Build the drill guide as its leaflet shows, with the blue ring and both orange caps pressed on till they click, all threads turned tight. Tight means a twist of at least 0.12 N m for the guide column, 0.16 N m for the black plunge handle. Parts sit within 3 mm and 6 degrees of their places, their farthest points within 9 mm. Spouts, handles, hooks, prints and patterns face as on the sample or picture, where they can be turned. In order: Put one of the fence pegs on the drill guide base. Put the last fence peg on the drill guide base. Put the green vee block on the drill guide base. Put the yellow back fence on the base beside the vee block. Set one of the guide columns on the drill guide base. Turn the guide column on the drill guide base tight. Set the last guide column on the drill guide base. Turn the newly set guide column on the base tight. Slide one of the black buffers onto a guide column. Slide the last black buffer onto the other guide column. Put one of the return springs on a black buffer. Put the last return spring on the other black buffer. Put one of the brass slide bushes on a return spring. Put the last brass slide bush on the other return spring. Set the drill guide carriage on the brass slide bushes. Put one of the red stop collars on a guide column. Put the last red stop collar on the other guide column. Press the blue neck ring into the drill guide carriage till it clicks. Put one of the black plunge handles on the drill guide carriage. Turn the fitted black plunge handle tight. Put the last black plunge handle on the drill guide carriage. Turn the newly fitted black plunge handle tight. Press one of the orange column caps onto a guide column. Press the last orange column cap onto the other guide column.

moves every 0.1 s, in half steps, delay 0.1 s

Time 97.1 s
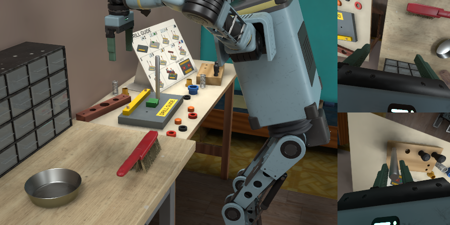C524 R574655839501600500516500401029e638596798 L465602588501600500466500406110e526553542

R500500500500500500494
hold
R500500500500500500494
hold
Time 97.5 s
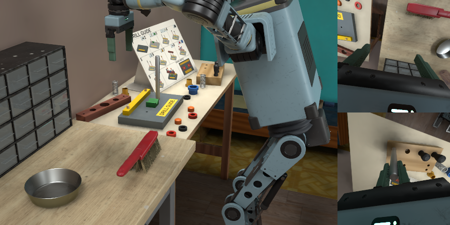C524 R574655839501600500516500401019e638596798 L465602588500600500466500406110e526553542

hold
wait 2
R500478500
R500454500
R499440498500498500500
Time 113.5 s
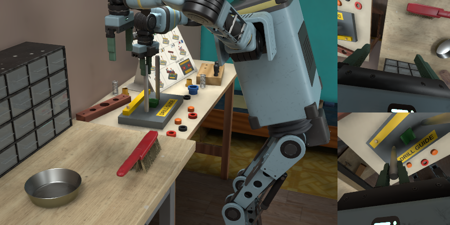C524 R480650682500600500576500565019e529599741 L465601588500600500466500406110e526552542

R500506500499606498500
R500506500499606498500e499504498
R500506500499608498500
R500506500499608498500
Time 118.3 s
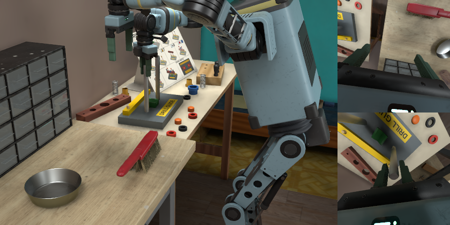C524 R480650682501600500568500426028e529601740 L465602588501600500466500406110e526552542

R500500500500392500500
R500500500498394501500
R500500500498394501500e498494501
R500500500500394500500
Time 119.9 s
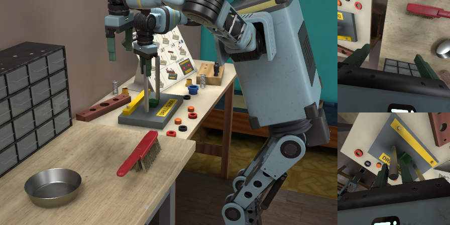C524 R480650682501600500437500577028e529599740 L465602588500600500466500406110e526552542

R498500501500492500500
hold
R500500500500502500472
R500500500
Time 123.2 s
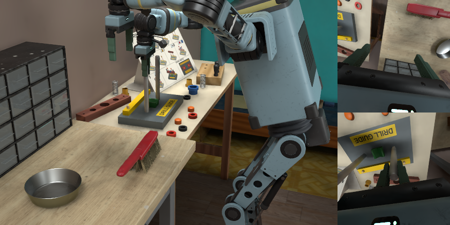C524 R480650682500600500461500408019e529603740 L465602588500600500466500406110e526552542

R498506501500606500500
R498506501500606500500e500506500
R498506501500608500500
R498506501500606500500
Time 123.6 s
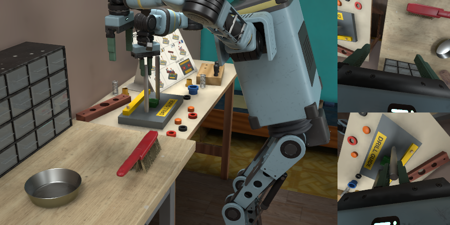C524 R480650682500600500407500463019e529604740 L465602588500600500466500406110e526552542

R498506501500602500500
R498506501500580500500
R498506501500554500510e500502500
R498506501500528500509
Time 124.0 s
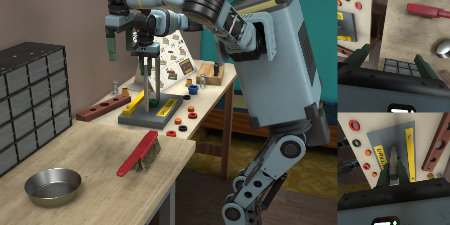C524 R480650682500600500405500532019e529606739 L465601588500600500466500406110e526552542

hold
R500500500
hold
hold
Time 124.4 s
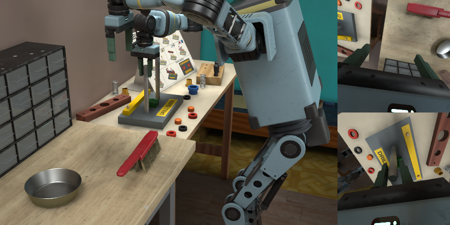C524 R480651682500600500410500544028e529606739 L465602588500600500466500406110e526552542

hold
hold
R500500500500470500500
R500500500499438498500
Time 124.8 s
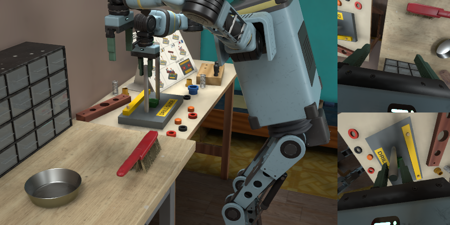C524 R480651682500600500409500542028e529606739 L465602588500600500466500406110e526552542

R500500500499414498500
R500500500498400501500e499490503
R500500500498394501500
R501498502500394500500
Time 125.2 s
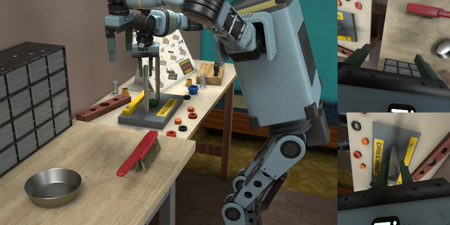C524 R480651682501600500403501477028e529605740 L465602588500600500466500406110e526552542

R500500500500394500500
R500500500500394500500e501490502
R500500500498394501500
R500498500498394501500
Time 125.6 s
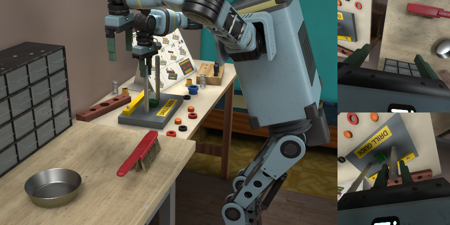C524 R480651682501600500448500415028e529603740 L465601588500600500466500406110e526552542

R500500500500392500500
R500498500500394500500e500490500
R500500500500394500500
R500498500500394500500
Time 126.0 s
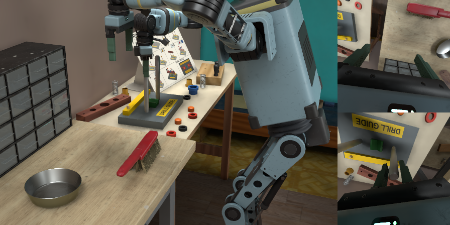C524 R480650682501600500534500406028e529601740 L465601588500600500466500406110e526552542

R500502500500394500500
R500500500498394501500e499492503
R500500500498394501500
R500498500500394500500
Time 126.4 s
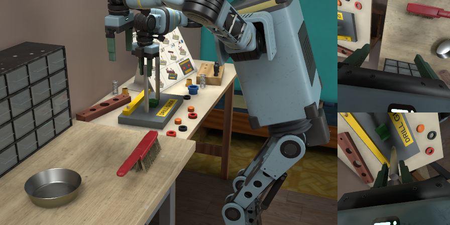C524 R480651682501600499586499449028e529601740 L465602588501600500466500406110e526552543

R500498500500394500500
R500500500500394500500e500492500
R500502500500394500500
R500500500498394501500
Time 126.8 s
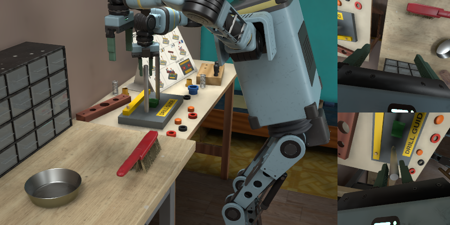C524 R480650682501600500597499525028e529600740 L465602588500600500466500406110e526552542

R500500500498394501500
R500500500500392500500e501492502
R500500500500394500500
R500500500498394501500
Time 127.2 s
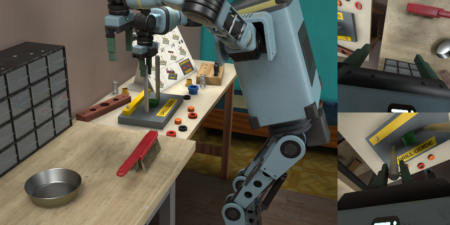C524 R480651682501600500541499591028e529599740 L465602588501600500466500406110e526552543

R500500500498394501500
R500500500500392500500e500494500
R500500500500394500500
R500500500498398501500
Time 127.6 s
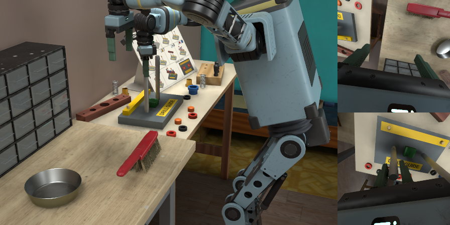C524 R480651682501600500474500596028e529599740 L465602588501600500466500406110e526552543

R500500500498420501500
R500500500500446500500
R500500500500474500500
R499500498500492500500
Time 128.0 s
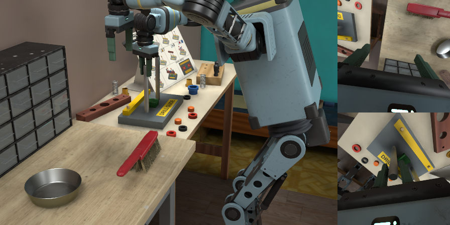C524 R480650682501600500429501570028e529599740 L465602588500600500466500406110e526552542

hold
R500500500500500500472
hold
hold
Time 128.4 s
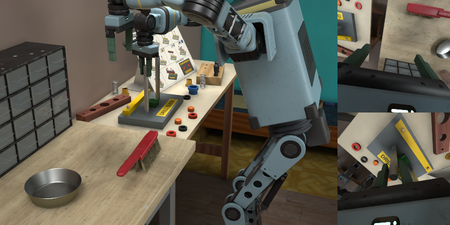C524 R480650682501600500428501569020e529599740 L465602588500600500466500406110e526552543

hold
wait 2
R498500501500530500500e500494500
R498500501500564500500
R498502501500588500500
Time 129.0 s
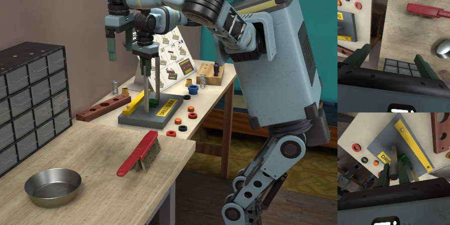C524 R480650682501600500439501579019e529599740 L465601588500600500466500406110e526552542

R500502500500600500500
R500502500500604500500e500500500
R500502500502606499500
R500502500502606499500
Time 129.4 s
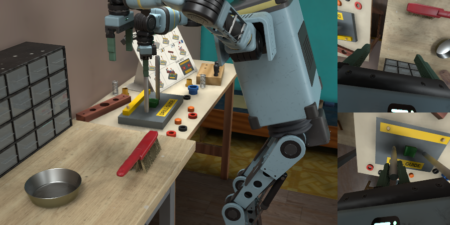C524 R480651682501600500508500600019e529599740 L465601588500600500466500406110e526552542

R500504500502608499500
R500504500502608499500e500500500
R500504500502606499500
R500504500502606499500
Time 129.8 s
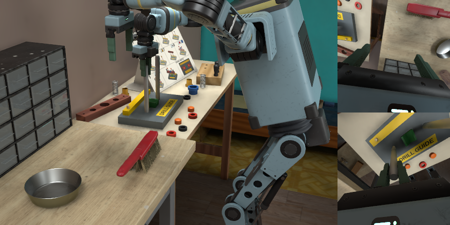C524 R480651682500600500570500571019e529600740 L465602588500600500466500406110e526552543

R500504500502606499500
R500506500501606497500e502502499
R500506500501606497500
R500506500501606497500
